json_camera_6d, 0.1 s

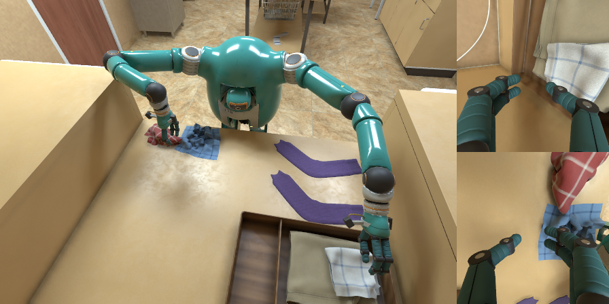R -244 -62 1028, 6 64 77, 21 -76 61, 37, tips 0 -27 145, 12 26 147, -12 26 146. L 394 308 655, -2 100 10, 7 -9 99, 40, tips 0 29 145, 12 -28 146, -12 -28 147. Base. Camera 878, -5 -64 -77
{"right": {"position": [-0.244, -0.062, 1.028], "rotation": [-0.977, -0.124, 0.175, 0.207, -0.762, 0.613], "gripper": 0.037, "thumb": [0.000, -0.027, 0.145], "index": [0.012, 0.026, 0.147], "middle": [-0.012, 0.026, 0.146]}, "left": {"position": [0.394, 0.308, 0.655], "rotation": [-0.997, -0.032, 0.070, 0.073, -0.094, 0.993], "gripper": 0.040, "thumb": [0.000, 0.029, 0.145], "index": [0.012, -0.028, 0.146], "middle": [-0.012, -0.028, 0.147]}, "base": [0.000, 0.000, 0.000]}

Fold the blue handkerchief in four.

{"right": {"position": [-0.244, -0.062, 1.028], "rotation": [-0.977, -0.124, 0.175, 0.207, -0.762, 0.614], "gripper": 0.036, "thumb": [0.000, -0.028, 0.145], "index": [0.012, 0.026, 0.147], "middle": [-0.012, 0.026, 0.146]}, "left": {"position": [0.388, 0.288, 0.653], "rotation": [-0.999, -0.023, 0.037, 0.040, -0.163, 0.986], "gripper": 0.040, "thumb": [0.000, 0.029, 0.145], "index": [0.012, -0.028, 0.146], "middle": [-0.012, -0.028, 0.147]}, "base": [0.000, 0.000, 0.000]}
